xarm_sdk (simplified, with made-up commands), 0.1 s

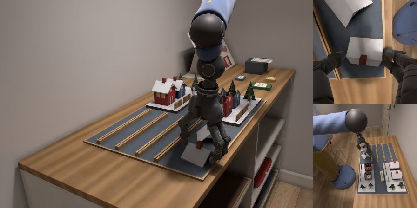R 568 66 47, 11 -2 -99, -98 16 -11, 95, tips 0 -59 177, 15 58 178, -15 58 178. Base. Camera 197 791 513, 55 -75 -37, -81 -58 -4
arm.set_servo_cartesian([568.5, 66.1, 47.2, -173.5, 0.1, -99.2])
arm.set_gripper_position(530)
arm.move_thumb(0.0, -59.3, 176.7)
arm.move_index(15.2, 58.1, 177.8)
arm.move_middle(-15.2, 58.4, 178.3)
base.move(0.0, 0.0, 0.0)

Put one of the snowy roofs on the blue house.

arm.set_servo_cartesian([568.6, 65.9, 47.2, -173.6, 0.1, -99.3])
arm.set_gripper_position(400)
arm.move_thumb(0.0, -46.5, 176.7)
arm.move_index(15.2, 45.8, 177.8)
arm.move_middle(-15.2, 46.7, 178.3)
